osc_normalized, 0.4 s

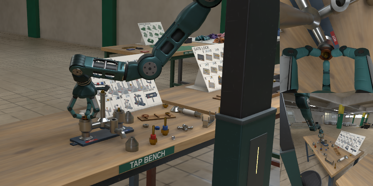R 440 288 959, 0 0 -100, -58 82 0, 29, tips 0 -24 136, 19 11 136, -19 11 137. Base. Camera -868 1291 1465, 69 -69 -24, -71 -71 1

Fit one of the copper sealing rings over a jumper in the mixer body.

[-0.001, 0.000, -0.013, 0.000, 0.000, 0.000, 0.80, 0.000, 0.000, 0.000, 0.000, 0.000, 0.000, 0.000, 0.000, 0.000, 0.000, 0.000, 0.000]
